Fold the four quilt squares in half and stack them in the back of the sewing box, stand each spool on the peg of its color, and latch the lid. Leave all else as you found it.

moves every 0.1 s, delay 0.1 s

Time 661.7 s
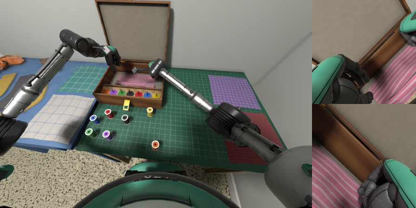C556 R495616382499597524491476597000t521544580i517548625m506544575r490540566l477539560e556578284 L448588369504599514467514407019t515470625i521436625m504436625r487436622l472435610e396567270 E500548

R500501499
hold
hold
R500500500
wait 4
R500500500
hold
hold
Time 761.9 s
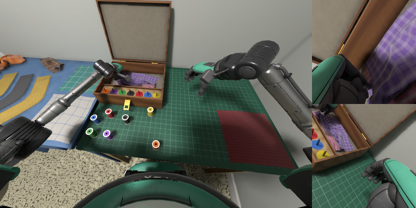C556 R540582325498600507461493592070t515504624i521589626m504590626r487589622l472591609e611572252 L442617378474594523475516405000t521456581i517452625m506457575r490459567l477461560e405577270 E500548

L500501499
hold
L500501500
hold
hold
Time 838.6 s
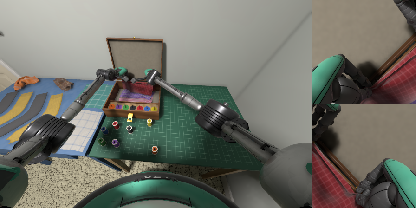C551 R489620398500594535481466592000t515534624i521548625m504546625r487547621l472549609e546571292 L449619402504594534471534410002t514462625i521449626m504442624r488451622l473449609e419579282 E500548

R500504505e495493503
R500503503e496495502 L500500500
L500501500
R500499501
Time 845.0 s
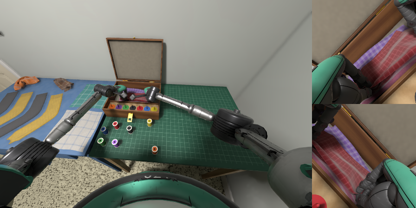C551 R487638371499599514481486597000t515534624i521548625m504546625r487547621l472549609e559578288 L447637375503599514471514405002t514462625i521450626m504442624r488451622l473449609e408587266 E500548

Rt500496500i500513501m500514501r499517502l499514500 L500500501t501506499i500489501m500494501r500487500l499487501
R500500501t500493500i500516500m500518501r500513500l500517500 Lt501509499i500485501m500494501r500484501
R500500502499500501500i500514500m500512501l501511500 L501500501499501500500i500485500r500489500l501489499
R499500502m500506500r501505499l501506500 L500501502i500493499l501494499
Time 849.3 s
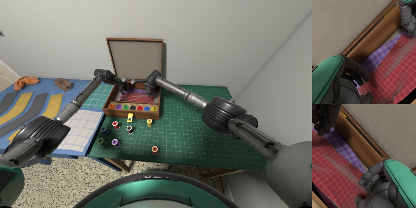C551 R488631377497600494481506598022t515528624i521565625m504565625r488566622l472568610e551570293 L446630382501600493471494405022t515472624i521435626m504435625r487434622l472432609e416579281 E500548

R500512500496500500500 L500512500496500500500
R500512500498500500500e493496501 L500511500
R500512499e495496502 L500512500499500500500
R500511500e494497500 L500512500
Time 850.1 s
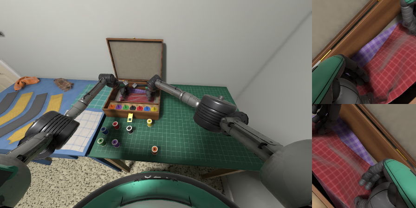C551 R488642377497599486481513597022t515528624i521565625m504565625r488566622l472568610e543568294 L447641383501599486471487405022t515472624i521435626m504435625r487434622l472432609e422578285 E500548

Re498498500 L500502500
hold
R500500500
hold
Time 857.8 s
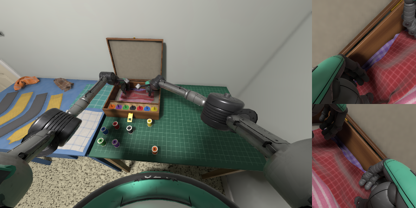C551 R488635385493600507471492595022t515528625i521566625m504565625r488566622l472568610e552566296 L447635390501600498474499404022t515472624i521435626m504434626r487434622l472432609e421577285 E500548

R501485494501502499500 L499486494502501500500
R501486493500502499500 L499486492502501500500
R501486493500502499500 L499485491502500500500
R501487493501502499500 L499486491502500499500
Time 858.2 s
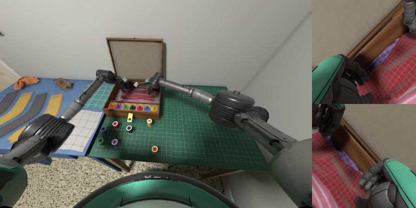C551 R488630382494600508474491596022t515528625i521566625m504565625r488566622l472568610e556565296 L446629388501600502473502404022t515472624i521435626m504434626r487434622l472432609e417579282 E500548

R501487492501502499500 L499486490503501499500
R502487491501503498500 L499487489502501500500
R501488491 L498487489502500500500
R501490493500502499500 L498489490502500500500
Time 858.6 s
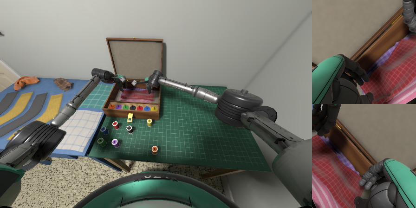C551 R489623379497599510478489597022t515528625i521566625m504565625r488566622l472568610e562564296 L446623383502600506473507404022t515472624i521435626m504434626r487434622l472432609e410581276 E500548

R501492494 L499491491
R501494495500501499500 L499493494501500500500
R501496497 L500496496
hold
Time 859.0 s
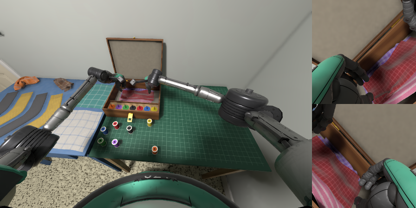C551 R489620376498599510479489597022t515528625i521566625m504565625r488566622l472568610e563564296 L445619380502600509473509404022t515472624i521435626m504434626r487434622l472432609e407581273 E500548

hold
hold
R499503500e499509497 L500503500
R499510500e495532491 L500510500e503513500
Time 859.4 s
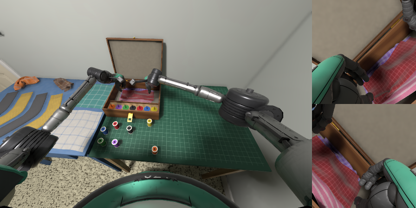C551 R489620376498599510479489597022t515528625i521566625m504565625r488566622l472568610e563565296 L445619379502600509473509404022t515472624i521435626m504434626r487434622l472432609e407581273 E500548

R500519499e492552486 L500519500e505525500
R501523500e490557485 L500522500e505530500
R500519501e488551486 L500519500e503529500
R500511501e486540486 L500511500e503521500
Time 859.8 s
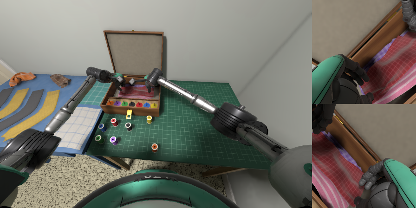C552 R489620373498600510479490597022t515528625i521566625m504565625r488566622l472568610e558578287 L445619377502600508473509404022t515472624i521435626m504434626r487434622l472432609e409584270 E500548

R501503500501500500500e486524487 L500502500e503510500
Re492509492 Le503501500
hold
hold
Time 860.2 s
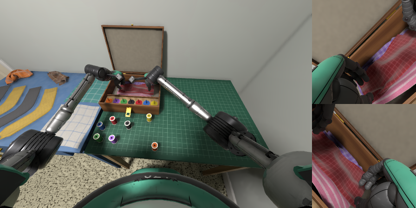C553 R489619373498599511479489597022t515528625i521566625m504565625r488566622l472568610e555583284 L445618376502600509473509404022t515472624i521435626m504434626r487434622l472432609e410585270 E500548

R500501500
R500501501t500496500i500504500m500504500r500504500l500504499 Lt500504500i500496500m500496500r500496500l500496500
R500501503499501500500t500491500i500509500m500510500r500510500l500510499 L501500503499501500500t500509500i500491500m500491500r500491500l500490500
R499501505498501500500t500488500i500511500m500512500r500511500l500512500 L501501506t500512500i500488500m500489500r500489500l500489500
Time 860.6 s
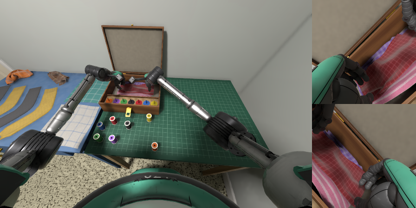C553 R489619374498599510480490597030t515524625i521570625m504569625r488570622l472572609e554582284 L445618377502600508472508404030t515476624i521431626m504430626r487430622l472428609e411584271 E500548

R499502508497500500500r500509500 L501503509498500500500l500492500
R499504511497500500500i500504500r500504500 L502505511497500500500
R499505512496501500500 L503505512496501500500
R498506511496501500500 L502507512496501500500
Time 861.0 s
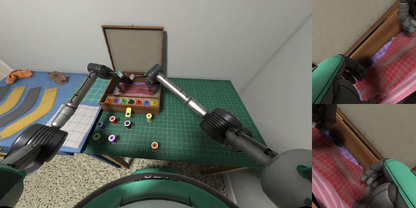C553 R489621378498600505480495598047t515516625i521577625m504578625r488578622l472580609e550578287 L446620381502600503471504404047t515484624i521422626m504423626r487422622l472420609e415582276 E500548

R498508510496501500500 L502508510496501500500
R499508508496501500500e490486508 L501508508497500500500
R499508506496500500500e493486508 L501508506497500500500
R500509504497500500500e494490506 L501509504497501500500
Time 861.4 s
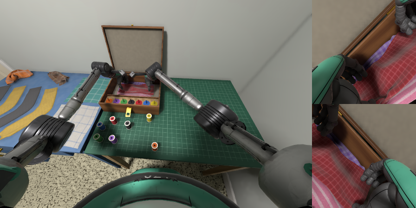C553 R488625381498600498481502598047t515516625i521577625m504578625r488578622l472580609e545572290 L447624385502600498471498404047t515484624i521422626m504423626r487422622l472420609e419579281 E500548

R500511502e496495503 L501511502
R500511501e498497501 L500511502
R500511500e498498501 L500511501
R500509500e498498501 L500510500
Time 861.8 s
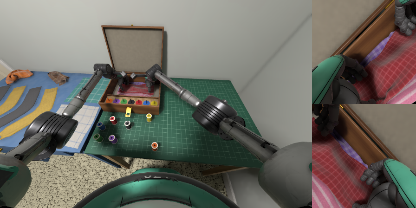C553 R488630382498600497481503598047t515516625i521577625m504578625r488578622l472580609e543571291 L447629386502600496470497405047t515484624i521422626m504423626r487422622l472420609e421579282 E500548

R501507500e499499502 L500508500
R501505501e499498501 L500505500
Re499499501 L500502500
hold
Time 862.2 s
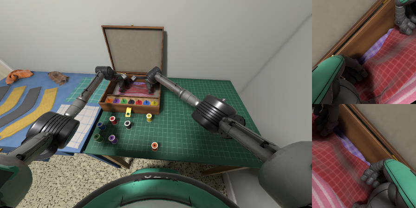C553 R488632382498600497481503598047t515516625i521577625m504578625r488578622l472580609e543570291 L447631386502600496470497405047t515484624i521422626m504423626r487422622l472420609e422579282 E500548

R500500499
hold
hold
R500501500 L500500500
L500501500
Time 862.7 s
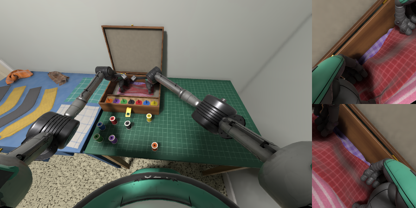C553 R488632382498600497481503598047t515516625i521577625m504578625r488578622l472580609e543570291 L447631386502600496470497405047t515484624i521422626m504423626r487422622l472420609e422579282 E500548

R500501500 L500502499
R500502500
L500501500
R500501499 L500501500
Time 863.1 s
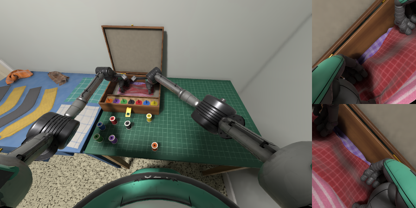C553 R488633382498600497481503598047t515516625i521577625m504578625r488578622l472580609e543570291 L447632386502600496470497405047t515484624i521422626m504423626r487422622l472420609e422579282 E500548

R500502499
R500502500 L500501499
R500502500 L500501500
hold
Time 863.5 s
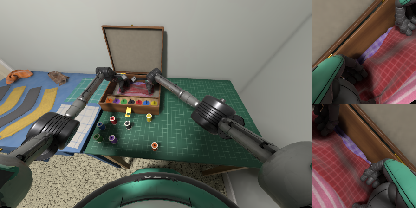C553 R488634382498600497481503598047t515516625i521577625m504578625r488578622l472580609e542570291 L447632386502600496470497405047t515484624i521422626m504423626r487422622l472420609e422579282 E500548

hold
R500502500 L500501500
Rm501500501 L500502500
Ri500501500
hold
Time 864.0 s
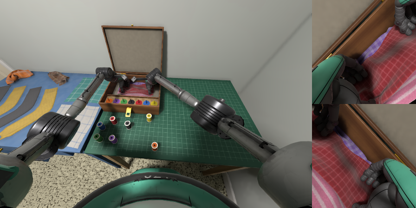C553 R488634382498600497481502598047t515515625i521577625m504577625r488578622l472580609e542570291 L447633386502600496470497405047t515484624i521422626m504423626r487422622l472420609e422579283 E500548

Rm500501501 Lt501499501
hold
Lt501499500
R500502499m500502501
hold
Lt500501500
R500502499t500506500i500495500m500495500r500495500l501495500 Lt500495500i500506500m500506500r500505500l500505500
R500502498i500490500l501490500 L500501499
R500501498i500495500m500495500r500495500 L500501498i500506500m500506500r500505500l500505500
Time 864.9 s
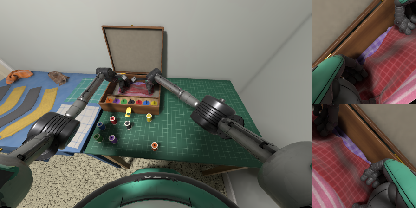C553 R488634382498600498481502598043t515518625i521575625m504576625r488576622l473577610e542570291 L447633386502600496470497405041t516482625i521425626m504426626r487425622l472423609e422579282 E500548

R500501497t500505500i500496500m500495500r500495500l500496500 Lt499496500i500506500m500505500r500505500l500505500
Rt500505500i500497500m500495500r500495500l500499500 L500500498t499496500r500505500l500505500
R500502498t500505500 L500501498t500499500i500502500m500501500
R500501498t500504499m500499500r500495500l500496500 L499501498t500495499i500504499m500502499r500507500l500507500
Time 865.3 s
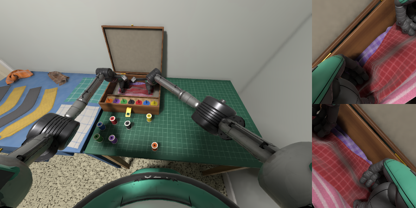C553 R488634381498600497481502598031t515523625i521569625m504570625r488569622l473571610e543571291 L447633385502600496470497405030t515477625i521431626m504431626r487431622l472429609e422580281 E500548

R500501497t501509498i500495499m500497499r500494500l500494500 L499501498t501491498i500506499m500504499r500507500l500507500
Rt501511497i500494499m500496499 L500501498t501489498i500507499
R500501498t501508498 L500500498m500503499
R500501498t500503499r500498500l500498500 L500500498t500498500m500502500r500502500l500502500
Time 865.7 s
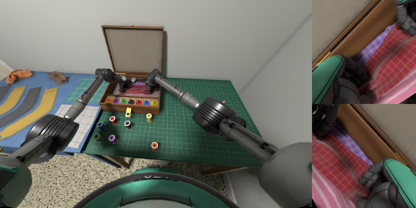C553 R488634381498600497481502598017t516533623i521564625m504566624r488563622l473565610e544572290 L447633384502600496470497405017t516468623i521437625m504434625r487438622l472436609e421581281 E500548

R500501497t500499501i500499500 L500500498t500501500m500502500r500503500l500503500
Rt499497501l500498500 Lt499503501
Rt499496502i500500501m500500501r500499500
Rr500498500 Lt500503501i500499500r500501500
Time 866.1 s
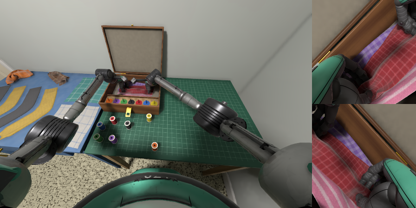C553 R488634380498600497481502598016t516533623i521564625m504566624r488562622l473564610e545572290 L447633384502600496470497405015t516468623i521438625m504436625r487441622l472439609e421581280 E500548

Rl500499500 Lr500501500l500501500
Ri500499500m500498500r500498500l500498500
Rr500498500
Rl500498500
hold
Li500500501
Lt500502501
hold
Lt500501500m500501500r500501500l501501500
Lm500502501
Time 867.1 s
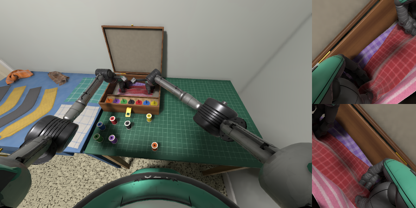C553 R488634380498600497481502598018t515531624i521564625m504564625r488558622l472560610e545572290 L447633384502600496470497405018t515470624i521438625m504437625r487443622l473441609e421581280 E500548

hold
Lr500501500l500501500
Li500501500
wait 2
Lt500500501
hold
Rt500502499i500498499m500499500 Lt500497499i500502499m500502499r500501500
Rt501506499i500496499m500498500 L500501499t500492498i500504499m500504499l500501500
R500501499 Li500504499
L500500499r500501500l500501500
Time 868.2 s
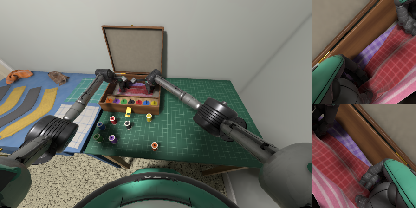C553 R488634380498600497481502598015t515532624i521562625m504563625r488558622l472560610e545572290 L447633384502600496470497405012t515467624i521441625m504439625r487444622l473442609e421581280 E500548

R501501499t500503499i500497500m500498500r500499500l500499500 Ll500501500
Rr500498500 Li500502500m500501500r500501500
R500500499t500503499l500498500 L500501499t500498500l500501500
Ri500497499m500499500 Lm500502500r500501500
